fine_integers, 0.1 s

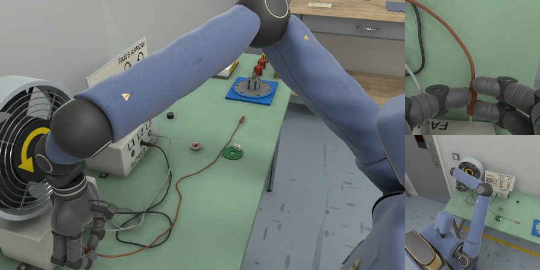R 596 328 899, 0 1 -100, -33 95 1, 2, tips 0 -13 160, 15 9 162, -15 12 161. Base. Camera 121 551 1517, 50 -65 -57, -80 -60 -1
59553,32801,89948,-5191,30980,131,160,0,-1331,15971,1517,937,16206,-1517,1222,16131,0,0,0

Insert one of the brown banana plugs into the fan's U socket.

61764,33458,89931,-5074,30956,40,0,0,1158,14063,1517,-1363,14606,-1517,-1078,14631,1,-2,-1
